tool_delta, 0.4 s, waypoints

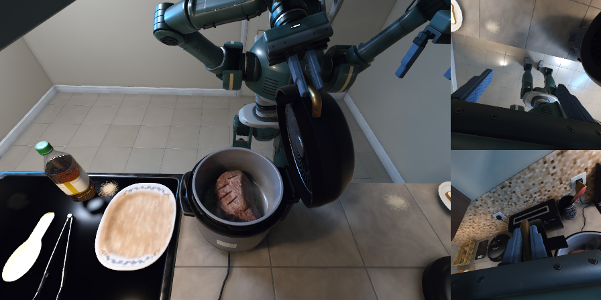R 157 210 333, 23 46 -86, -95 31 -9, 15. L 481 249 470, 0 100 0, -100 0 0, 110. Camera 1684, 2 76 65, 100 -3 0

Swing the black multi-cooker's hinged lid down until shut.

R495601499510499521494 L499501499500500500500
